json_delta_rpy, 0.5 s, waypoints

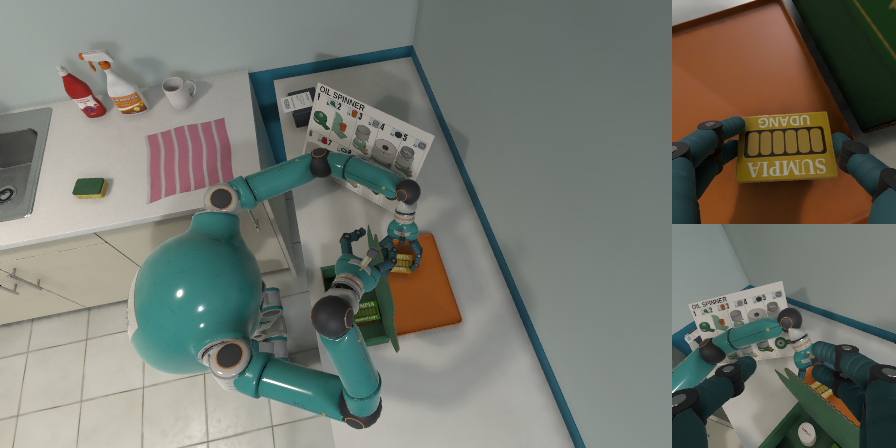R 478 -79 389, 51 73 -46, 73 -65 -22, 48, tips 0 -33 146, 12 32 146, -12 32 147. L 589 -9 41, -17 -54 -82, -92 39 -7, 75, tips 0 49 146, 12 -42 147, -12 -45 147. Base. Camera 361 -421 1164, 5 46 -89, 98 -19 -4

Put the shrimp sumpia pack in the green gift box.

{"right": {"position": {"x": -0.1, "y": -0.1, "z": 1.0}, "rotation": {"roll": -0.5, "pitch": 0.2, "yaw": -0.2}, "thumb": {"thumb_x": 0.0, "thumb_y": -0.5, "thumb_z": 0.0}, "index": {"index_x": 0.0, "index_y": -0.2, "index_z": 0.8}, "middle": {"middle_x": 0.0, "middle_y": 0.8, "middle_z": -0.4}}, "left": {"position": {"x": -51.6, "y": 101.7, "z": 30.0}, "rotation": {"roll": -0.2, "pitch": 0.0, "yaw": 19.3}, "grip": 0.48, "thumb": {"thumb_x": 0.0, "thumb_y": -5.3, "thumb_z": 0.1}, "index": {"index_x": 0.0, "index_y": 0.3, "index_z": -1.0}, "middle": {"middle_x": 0.0, "middle_y": 5.8, "middle_z": -0.5}}, "base": {"forward": -0.6, "left": -0.7, "turn_left": 0.0}}
